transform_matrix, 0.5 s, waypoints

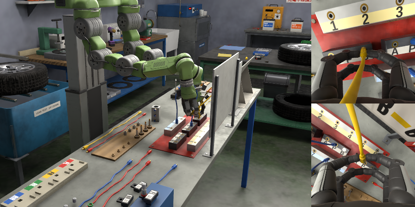R 662 -193 153, 13 11 -99, 59 -81 -1, 9, tips 17 -13 131, 18 12 131, -18 5 129, -18 -5 129. L 600 52 43, 10 -2 -100, -20 -98 0, 9, tips 20 13 129, 18 -12 130, -18 -6 129, -18 4 129. Base. Camera 1174 -1549 720, -43 84 -34, 89 46 1
right matrix: 0.795 0.593 0.132 0.662 0.583 -0.805 0.107 -0.193 0.170 -0.009 -0.985 0.153; gripper: 0.009; thumb: 0.017 -0.013 0.131; index: 0.018 0.012 0.131; middle: -0.018 0.005 0.129; ring: -0.018 -0.005 0.129
left matrix: 0.976 -0.195 0.096 0.600 -0.194 -0.981 -0.022 0.052 0.098 0.003 -0.995 0.043; gripper: 0.009; thumb: 0.020 0.013 0.129; index: 0.018 -0.012 0.130; middle: -0.018 -0.006 0.129; ring: -0.018 0.004 0.129
base: 0.000 0.000 0.000

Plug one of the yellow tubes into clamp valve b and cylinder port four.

right matrix: 0.795 0.593 0.131 0.662 0.583 -0.805 0.107 -0.193 0.169 -0.009 -0.985 0.154; gripper: 0.000; thumb: 0.019 0.006 0.117; index: 0.019 -0.018 0.107; middle: -0.018 -0.020 0.108; ring: -0.018 0.019 0.109
left matrix: 0.976 -0.195 0.098 0.600 -0.194 -0.981 -0.023 0.052 0.101 0.003 -0.995 0.035; gripper: 0.000; thumb: 0.019 -0.005 0.117; index: 0.017 0.015 0.109; middle: -0.018 0.018 0.109; ring: -0.018 -0.020 0.108
base: 0.000 0.001 0.001
